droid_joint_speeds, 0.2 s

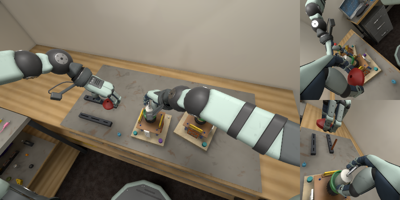R joints 125 25 64 107 32 -10 -34, 470 35 198, -18 22 -96, 74 67 2, 46, tips 13 10 104, 20 68 106, 6 68 105, -9 34 55. L joints 164 31 9 114 -7 -48 -78, 423 175 248, 0 0 -100, -14 99 0, 42, tips 12 -9 104, 20 -63 105, 5 -63 105, -8 -36 46. Torso joints 680. Base. Camera 219 -87 675, 50 23 -83, 32 -94 -7

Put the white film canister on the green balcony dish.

[0.06, 0.01, 0.02, -0.02, 0.02, -0.07, 0.02, 0.43, 0.000, 0.000, 0.000, 0.000, 0.000, 0.000, 0.000, 0.000, 0.000, 0.000, 0.000, 0.000, 0.00, 0.00, 0.00, 0.00, 0.00, 0.00, 0.00, 0.66, 0.000, 0.000, 0.000, 0.000, 0.000, 0.000, 0.000, 0.000, 0.000, 0.000, 0.000, 0.000, 0.000, 0.000, 0.000, 0.00]
